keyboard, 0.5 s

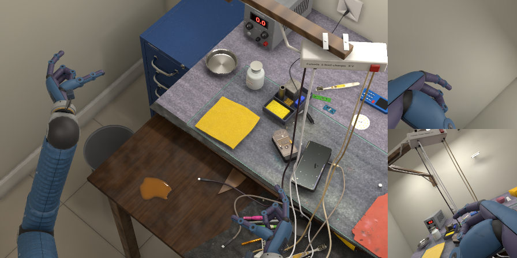R 128 1466 726, -46 18 87, 84 -24 49, 85, tips 15 -27 139, 15 111 142, 6 34 81, -8 31 71. L -347 1342 1103, 50 10 86, 87 0 -50, 85, tips 15 27 139, 15 -111 142, 6 -34 80, -8 -31 71. Camera 1731, -2 84 55, 100 2 0

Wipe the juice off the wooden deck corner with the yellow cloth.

R> d10 f22 s1 k3 l1
